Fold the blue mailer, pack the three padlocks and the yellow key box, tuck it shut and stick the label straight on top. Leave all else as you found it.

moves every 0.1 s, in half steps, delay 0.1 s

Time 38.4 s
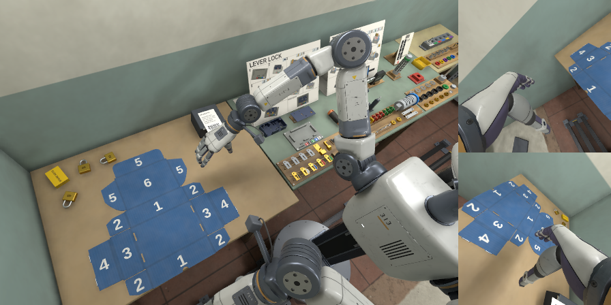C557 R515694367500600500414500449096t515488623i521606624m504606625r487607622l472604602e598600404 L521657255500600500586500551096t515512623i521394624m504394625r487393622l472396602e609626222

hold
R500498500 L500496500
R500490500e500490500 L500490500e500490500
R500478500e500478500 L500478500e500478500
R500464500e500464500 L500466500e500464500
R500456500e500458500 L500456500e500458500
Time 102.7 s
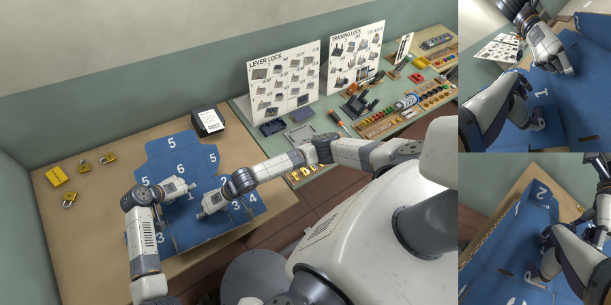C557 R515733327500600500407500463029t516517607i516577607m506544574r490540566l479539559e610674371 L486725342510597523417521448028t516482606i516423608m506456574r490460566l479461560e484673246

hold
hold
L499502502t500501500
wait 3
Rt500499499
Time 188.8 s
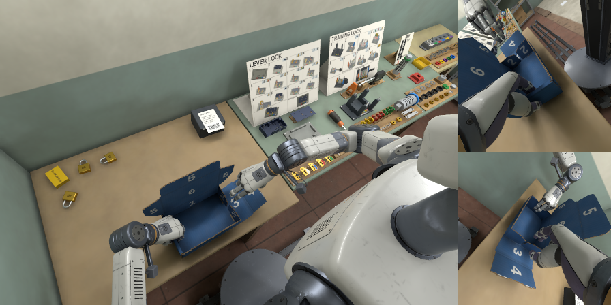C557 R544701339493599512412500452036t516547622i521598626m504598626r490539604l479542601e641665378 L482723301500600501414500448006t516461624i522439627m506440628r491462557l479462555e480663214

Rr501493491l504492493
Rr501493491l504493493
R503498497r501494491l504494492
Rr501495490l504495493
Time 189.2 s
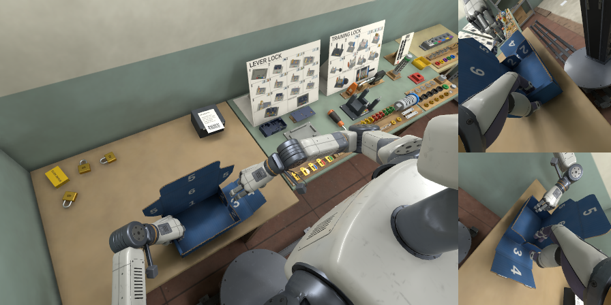C557 R544701338493599512412500452036t516547622i521598626m504598626r491528591l481531591e641665378 L482723301500600501414500448006t516461624i522439627m506440628r491462557l479462555e480663214

Rr501495490l503497494
Rr500497492l503498495
Rr500499493l503499496
Rl502500496
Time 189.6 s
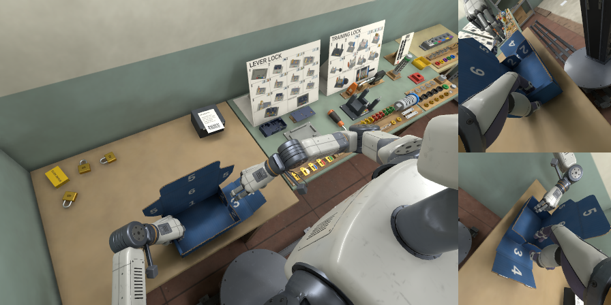C557 R544700338493599512412500452036t516547622i521598626m504598626r492524581l482527583e642665378 L482723301500600501414500448006t516461624i522439627m506440628r491462557l479462555e480663214

R505500504r500500495l502500497
R525498517497496497500r499501496l502501497
R548496533494490495500r499501496l502501497
R571496552492486494500r499501496l502501497
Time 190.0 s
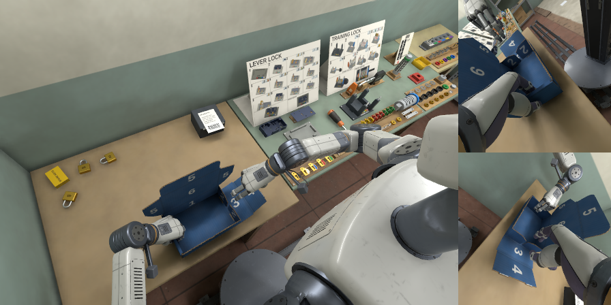C557 R547700340494599511413500451036t516547622i521598626m504598626r492525576l482527579e647661380 L482723301500600501414500448006t516461624i522439627m506440628r491462557l479462555e479663214

R585494561489484494500r500501496l502501496
R589496562488484493500r500501496l502500496
R584504558489484491500r500502497l502501496
R566526548492488494500r499502497l502501496
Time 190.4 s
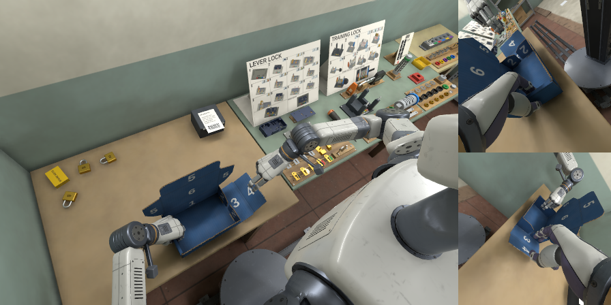C557 R563699351498600504419500441036t516547622i521598626m504598626r492527571l482527575e663643383 L482723301500600501414500448006t516461624i522439627m506440628r491462557l479462555e480663214

R545550534494492495500r499502497l502501496
R525568517r499502497l502501496
R507572503497498500500r499502497l501501496
R492570494495500506500r499502497l501501496
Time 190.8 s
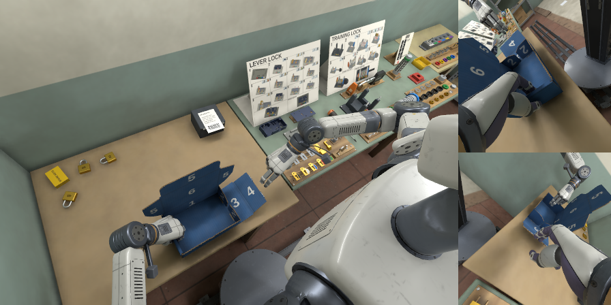C557 R572709357500600500422500438036t516547622i521598626m504598626r492529567l482528570e667642382 L482723301500600501414500448006t516461624i522439627m506440628r491462557l479462555e480663214

R483564489490502512500r499503498l501501496
R471546482482504522500r500503498l501501496
R459528472479508529500m500503499r500503498l501502497
R449508464479510529500m500507499r499503497l501502497
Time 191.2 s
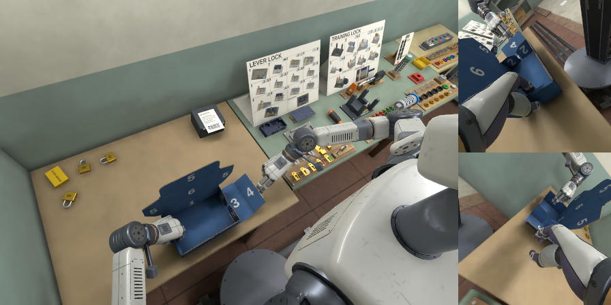C557 R568720354489599491422486439035t516547622i521598626m504595626r491533563l481529565e666648378 L482723300500600500414500448006t516461624i522439627m506440628r491462557l479462555e479663214

R443494459481512526500m499509498l501502497
R441486458483510525500m499509499r499503498l501502497
R441484458483510525500m499505499r500503498l501502497
R442484461484508523500m499500501l500502497
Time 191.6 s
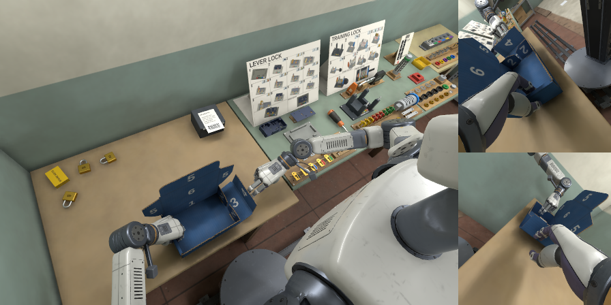C557 R556719346470593480422464448039t516547622i521598626m504604624r490536560l481532562e664656374 L482723300500600501414500448006t516461624i522439627m506440628r491462557l479462555e479663214

R443488462486506520500m500494502l500502497
R444494465492502514500m500490502l500502497e469540485
R448500469495500509500m501489502l500502497e463534491
R450504470m501491501l500502497e458530497
